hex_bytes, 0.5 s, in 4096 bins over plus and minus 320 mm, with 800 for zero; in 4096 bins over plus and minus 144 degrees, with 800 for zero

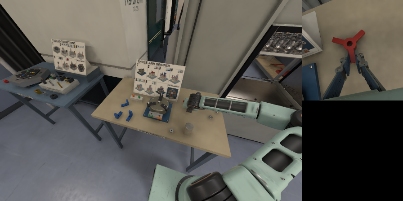R 297 630 513, 22 83 51, 92 0 -39, 15. Base. Head 17 47. Camera 660, 0 73 69, 100 0 0

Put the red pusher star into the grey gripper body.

8477A77328047FE7FAFFF800800800800800
